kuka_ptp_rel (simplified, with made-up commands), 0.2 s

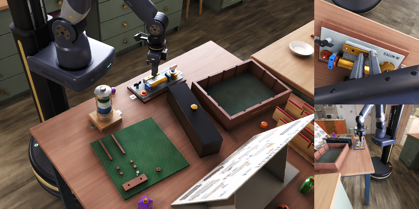R joints -14 27 107 0 46 -2, 409 90 895, 0 0 -100, -29 96 0, 12. Torso joints 482. Base. Camera 885 -810 1745, -31 62 -72, 87 50 5

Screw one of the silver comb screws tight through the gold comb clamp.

PTP_REL {A1 0.08, A2 0.06, A3 -0.24, A4 0.06, A5 0.21, A6 -23.61}
